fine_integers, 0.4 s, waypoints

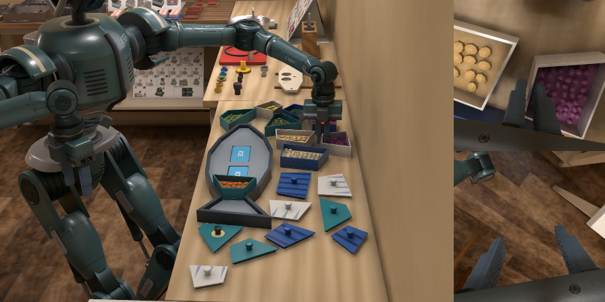R 314 -320 181, 0 0 -100, 98 -18 0, 61. L 535 426 34, 0 0 -100, 90 43 1, 10. Base. Camera 1282 -1077 847, -53 72 -45, 82 57 -4
31427,-31997,18116,-24145,-20069,-47,6104,53463,42613,3370,16750,26571,95,985,0,0,0

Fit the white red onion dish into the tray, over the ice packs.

31424,-31997,18119,-24147,-20068,-47,6104,53463,42600,3379,16754,26559,90,27,6,-4,-2
